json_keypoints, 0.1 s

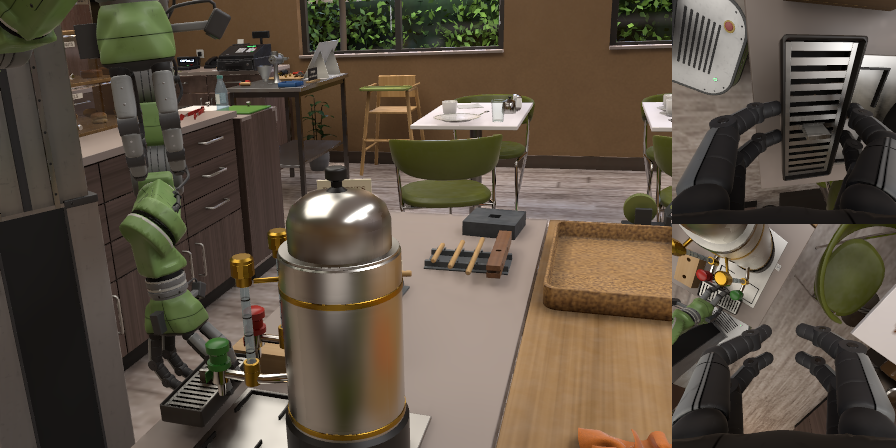R 636 -108 1200, 3 4 -100, 86 -51 1, 26, tips 18 -21 147, 18 21 147, -18 21 147, -18 -21 147. L 385 40 790, 11 6 -99, 90 43 13, 67, tips 18 74 143, 18 -9 143, -18 -8 142, -18 75 145. Base. Camera 1244 -449 1331, -69 66 -29, 70 71 -5
{"right": {"points": [632.3, -113.1, 1320.2, 616.5, -96.8, 1200.2, 655.7, -120.2, 1200.6], "thumb": [18.0, -20.6, 147.0], "index": [18.4, 21.0, 146.7], "middle": [-18.4, 21.0, 146.7], "ring": [-18.4, -21.2, 146.8]}, "left": {"points": [372.0, 33.0, 909.3, 424.6, 58.7, 795.8, 346.3, 21.4, 784.8], "thumb": [18.2, 74.2, 143.3], "index": [18.4, -9.3, 143.0], "middle": [-18.4, -8.3, 142.2], "ring": [-18.4, 74.8, 145.0]}, "base": [0.0, 0.0, 0.000]}

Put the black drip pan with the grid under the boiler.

{"right": {"points": [632.0, -112.8, 1320.6, 616.2, -96.5, 1200.5, 655.5, -120.0, 1200.9], "index": [18.4, 21.2, 146.6], "middle": [-18.4, 21.1, 146.7], "ring": [-18.4, -21.3, 146.8]}, "left": {"points": [393.9, 22.6, 896.7, 441.1, 44.0, 782.5, 375.2, 14.5, 773.0], "thumb": [17.7, 62.5, 146.7], "index": [18.4, 2.1, 137.7], "middle": [-18.4, 2.7, 136.5], "ring": [-18.4, 65.0, 148.4]}, "base": [0.0, -0.2, 0.000]}
